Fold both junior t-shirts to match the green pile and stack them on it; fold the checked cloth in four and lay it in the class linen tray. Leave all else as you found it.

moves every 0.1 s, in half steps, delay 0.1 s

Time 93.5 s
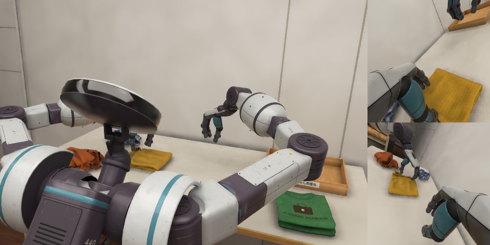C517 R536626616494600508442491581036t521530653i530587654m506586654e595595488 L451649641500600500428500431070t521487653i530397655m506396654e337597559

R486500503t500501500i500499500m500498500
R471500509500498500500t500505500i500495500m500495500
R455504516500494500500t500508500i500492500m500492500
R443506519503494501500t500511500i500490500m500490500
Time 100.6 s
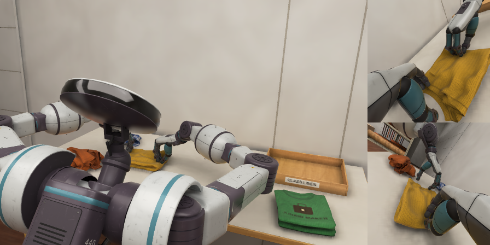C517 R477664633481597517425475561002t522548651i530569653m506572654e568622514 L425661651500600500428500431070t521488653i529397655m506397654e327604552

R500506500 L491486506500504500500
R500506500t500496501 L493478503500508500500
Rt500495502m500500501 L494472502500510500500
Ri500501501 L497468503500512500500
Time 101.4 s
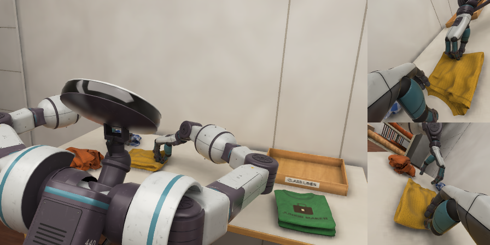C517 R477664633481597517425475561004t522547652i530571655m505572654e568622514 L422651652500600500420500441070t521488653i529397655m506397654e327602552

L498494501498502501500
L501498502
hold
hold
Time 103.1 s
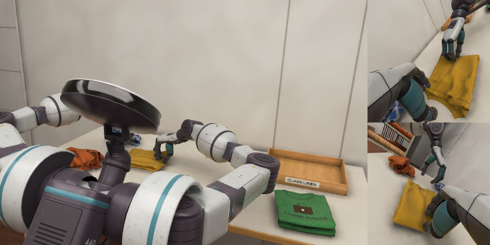C517 R479662632481597516425475561022t522537653i530579655m506580654e570621513 L426649651500600500415500448055t521480653i529405655m506405654e329601554

R526458490t500495500e519470488 L540488486500524500500t500497500i500505500m500505500
R532452487497502499500t500498500e522466485 L543488485500528500500t500498500
R535450484497502499500e522470485 L547488483500530500500m500501500
R538450482497502499500e525472481 L547488483500528500500t501493499i500506499m500502500
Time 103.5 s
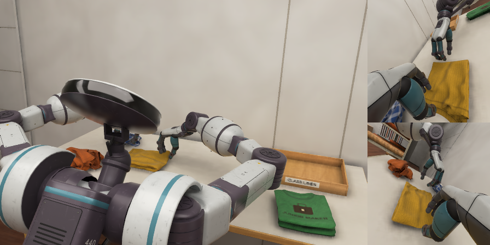C517 R485652629482597515426476563035t522530653i530586655m506586654e573616511 L434646648500600500406500465042t521474653i529411655m506411654e334601558

R543452483497502499500e526472479 L543490485500526500500t500498500i500501500m500501500
R545458482497502499500 L542490487500524500500
R548460481499504496500 L540492488500522500500
R550468480 L536496488498520501500e530496516
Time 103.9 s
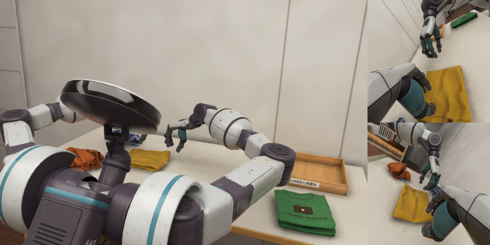C517 R494642625483598514427478564035t522530653i530586655m506586654e579610506 L444644645500600501401500484038t522471653i529413655m506412654e341601562

R552472479497504499500 L533500487498516501500e524496512
R556474478497504499500 L532500487500514500500e522498511
R558472477497504499500 L530502490500514500500e524498512
R562474477497504499500 L529500491500514500500
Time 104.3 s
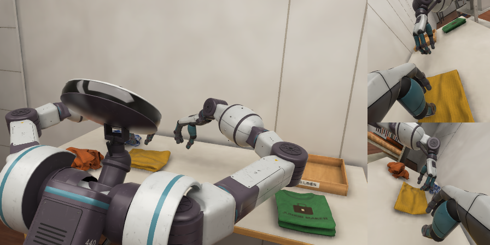C517 R506636621485598514428480567035t522530653i530586655m506586654e586607500 L451644643500600501400500496039t522472653i529413655m506412654e347601565

R566478476497506499500 L528502489500512500500
R572480475497506499500e532486461 L529502491500512500500
R574478475497506499500 L527502491500514500500
R576478474497506499500 L526502490500512500500
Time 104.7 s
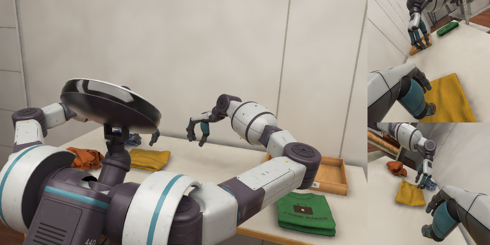C517 R521631616486598513431481570035t522530653i530586655m506586654e593604492 L457644641500600501400500506039t522472653i529413655m506412654e352601568

R578480473497506497500 L526502490498512501500
R580480474499506496500e528488456 L524502490498512501500
R582480473499506498500e528486456 L525502492500510500500
R583482471497508499500e526492457 L524502490500510500500
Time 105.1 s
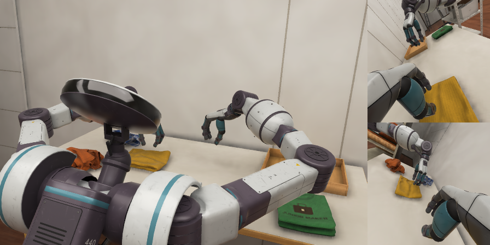C517 R539626610489598513434483573035t522530653i530586655m506586654e599602483 L463644638500600500401500515039t522472653i529413655m506412654e357601570

R585484470497508499500e525496455 L522504491500510500500
R585482470497506499500e522494459 L521504494500508500500
R587484469497506499500e521496457 L520506492500508500500
R587484469497508499500e519496462 L519504493500508500500
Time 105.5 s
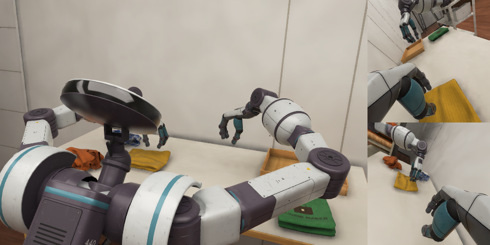C517 R557623603490599512438484577035t522530653i530586655m506586654e605601474 L468645637500600500402500522039t522472653i529413655m506412654e361602572

R587486469499508498500e518496460 L519502493500506500500
R584488468499508498500e518496458 L517504495500506500500
R584488468497508499500e515496462 L517504493
R584490468497508499500e514498464 L515506494500504500500
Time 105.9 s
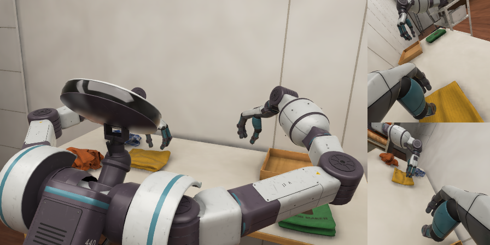C517 R576619597491599512443485581035t522530653i530586655m506586654e609600464 L472646635500600500404500527039t522472653i529413655m506412654e365602573

R583490466500508500500e514498466 L513504495500504500500
R581490465500508500500e514498464 L511506496
R579490466499506498500e511498468 L511504496500502500500e507496501
R576492465499506498500e510498470 L511506496
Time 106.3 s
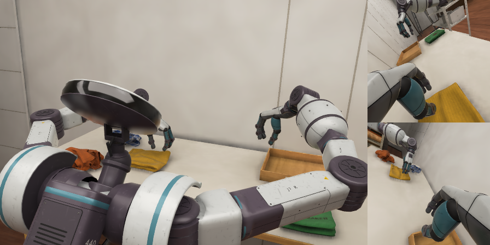C517 R594617589492599512448485584035t522530653i530586655m506586654e612600456 L475647634500600500404500529039t522472653i529413655m506412654e367603574

R576492465500508500500e510498470 L510508498
R576494465498508501500e508498471 L509514496
R577494467498508501500 L507514497
R575496466499508498500 L506520498
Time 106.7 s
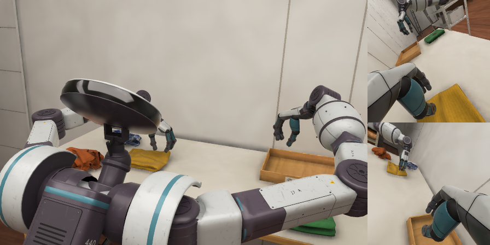C517 R612616582492599512452485587035t522530653i530586655m506586654e614600450 L477649633500600500404500529039t522472653i529413655m506412654e368603574

R573494466499506498500 L506520500
R567494469500506500500 L506518498
R560496474500506500500e503494486 L504518499
R551498477499506498500e502490484 L502516499
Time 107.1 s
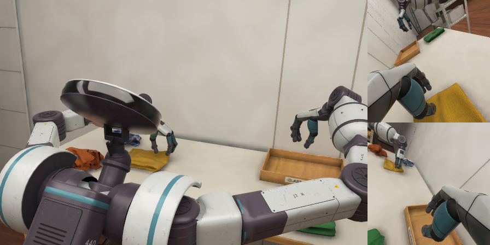C517 R627615575493599513457485589035t522530653i530586655m506586654e616601445 L478653633500600500404500529039t522472653i529413655m506412654e369605574

R542498481 L502512499
R531500485500504500500 L502510499
R522500491 L501506502
R510500494 L500504500
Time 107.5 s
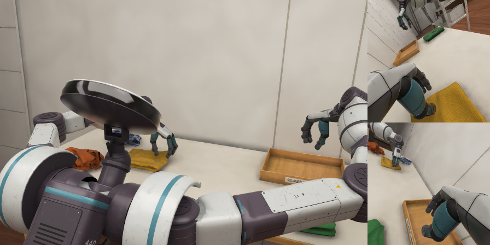C517 R636614571493599513460485590035t522530653i530586655m506586654e616600443 L479656633500600500404500529039t522472653i529413655m506412654e369606574

hold
R500500500
hold
hold
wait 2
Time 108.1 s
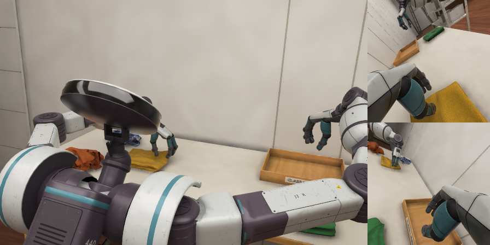C517 R636614571494599513460485590035t522530653i530586655m506586654e616600443 L479656633500600500404500529039t522472653i529413655m506412654e369607574

hold
L499498498
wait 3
L500510500
L500526500
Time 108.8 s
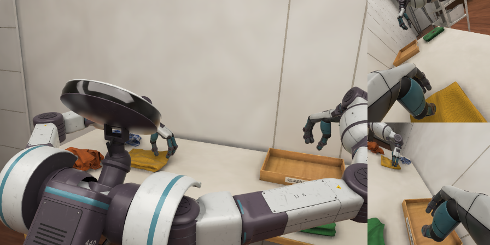C517 R636614571494599513460485590035t522530653i530586655m506586654e616600443 L478656633500600500404500529039t522472653i529413655m506412654e368607574

L500538500
L500540500
L500532500
L500518500
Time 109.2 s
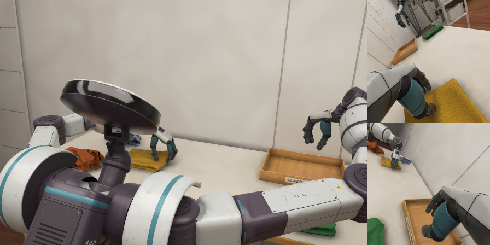C517 R636614571494599513460486590035t522530653i530586655m506586654e616600443 L478663633500600500404500529039t522472653i529413655m506412654e368610574

L500510500
hold
L500508500t500501500
hold
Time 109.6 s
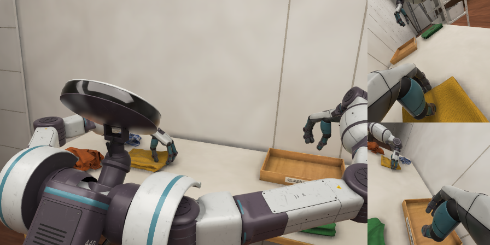C517 R636614571494599513460485590035t522530653i530586655m506586654e616600443 L478664632499600501404499529039t521472653i529413655m506412654e368611574

hold
hold
Lt500497500i500504500m500503500
L496508501t500495500i500505500m500505500
Li500506500
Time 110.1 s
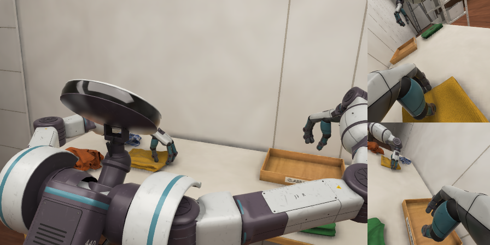C517 R636614571494599513460485590035t522530653i530586655m506586654e616600443 L478664632499600501404499529037t521471653i529414655m506414654e368611574

L496508501t500496500i500506500m500505500
L496508501t500496500i500506500m499505500
L496508501t500496500i500506500
L496508501t500496500i500506500m500505500
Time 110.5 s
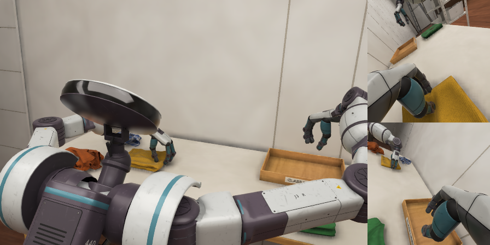C517 R636614571494599513460485590035t522530653i530586655m506586654e616600443 L477664633499600501404499529026t521467653i529421655m506420654e368611574

L496508501t500496500i500506500m500505500
L496508501t500496500i500506500m500505500
L496508501t500495500i500507500m500505500
L496508501t500495500i500507499m500505500
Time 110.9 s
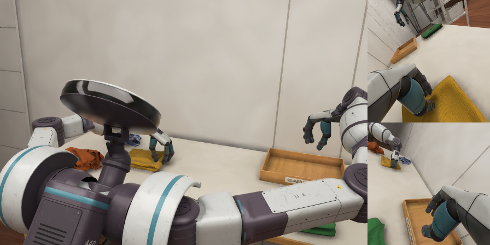C517 R636614571494599513460485590035t522530653i530586655m506586654e616600443 L476664633499600501404499529016t521463653i529428655m506425655e367611574

L496508501t500495500i500508499m500505500
L496508501t500495500i500507499m500506500
Lt500494500i500506500m500506500
Lt500494500i500506499m500506500
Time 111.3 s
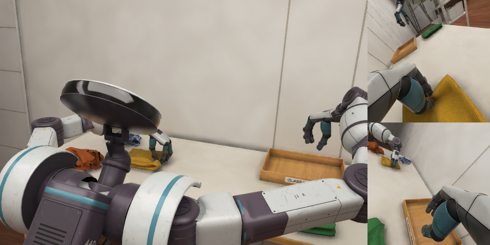C517 R636614571494599513460485590035t522530653i530586655m506586654e616600443 L475664633499600501404499529006t521460654i529435655m506431655e367611574

L500508500t500498499m500506499
Lm500507499
L501508502t501488497i500508497m501504498
L501506502t502479494i500512495m501505497
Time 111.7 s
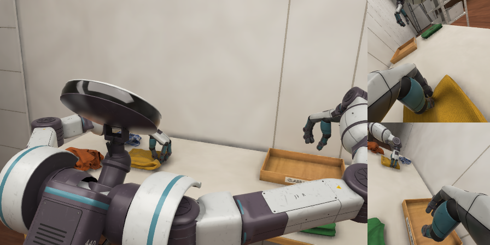C517 R636614571494599513460485590035t522530653i530586655m506586654e616600443 L476664633500600501404499529002t521460654i529437655m505437655e366611574

Lt503473492i499516494m501506496
hold
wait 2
Li500517493
L500506500
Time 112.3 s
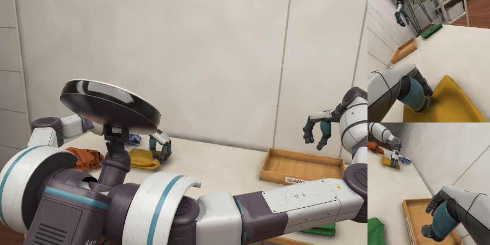C517 R636614571494599513460485590035t522530653i530586655m506586654e616600443 L475664633500600500404499529000t521456654i529437655m506437654e367611574

L498500501499500498500
L496494501
L494484502499500498500
L494474502499500496500
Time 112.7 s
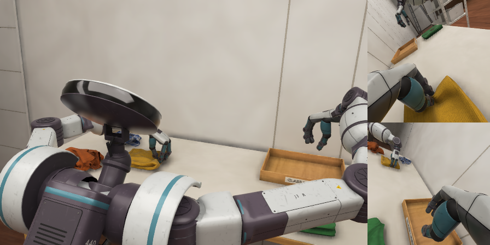C517 R636614571494599513460485590035t522530653i530586655m506586654e616600443 L475663633500600500404500529000t522455654i532437655m506437654e366611574

L492466501499500496500
L488460503499500496500t502477492e496484500
L489456504499500496500e492482497
L489456504498500494500e492484497
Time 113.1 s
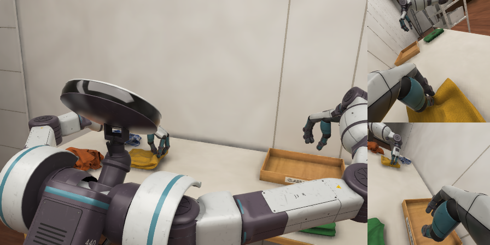C517 R636614571494599513460485590035t522530653i530586655m506586654e616600443 L473655634503600499404503529000t521455653i532438655m506437654e365609573

L486458503
L486456503498500494500
L486458503498500494500
L484458504498500494500
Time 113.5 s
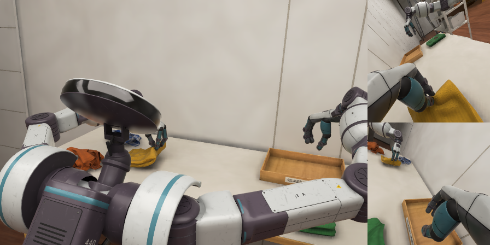C517 R636614571494599513460485590035t522530653i530586655m506586654e616599443 L470646635507600498405508529000t521455653i532438655m506437654e363607572

L483458505498500494500
L481458507498500494500e492486497
L481456507498500494500e492482497
L483456505498500494500
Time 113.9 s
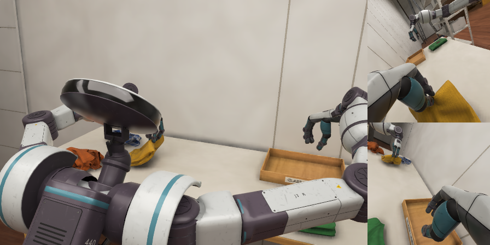C517 R636614571494599513460485590035t522530653i530586655m506586654e616600443 L467637636512599497405512529000t521455653i532438655m506437654e361605572

L484460504498502494500
L486458503498502494500
L488458503498500494500
L490456502498500494500
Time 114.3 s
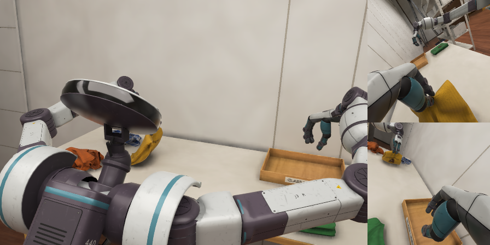C517 R636614571494599513460485590035t522530653i530586655m506586654e616600443 L464627637516599495406517529000t521455653i532438655m506437654e359602571

L490454502498500494500e499482498
L490454502498500494500
L492454501499500496500
L492458501499500496500
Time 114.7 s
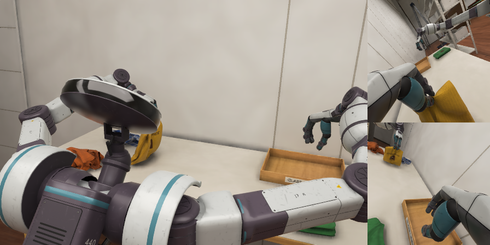C517 R636614571494599513460485590035t522530653i530586655m506586654e616599443 L462617637520598494407521529000t521455653i532438655m506437654e359599571

L494454500498500494500
L494454500498500494500
L496456500498500494500e501482497
L500458500
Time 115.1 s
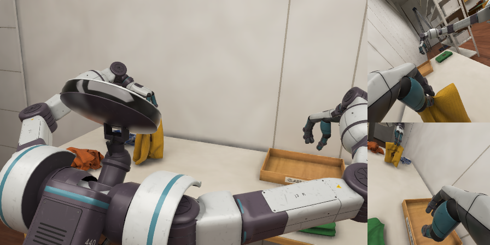C517 R636614571494599513460486590035t522530653i530586655m506586654e616599443 L460607637524597492408525529000t521455653i532438655m506437654e360597571

L506458498499498496500
L511460496499496496500
L514460492500496496500
L518462491500496496500
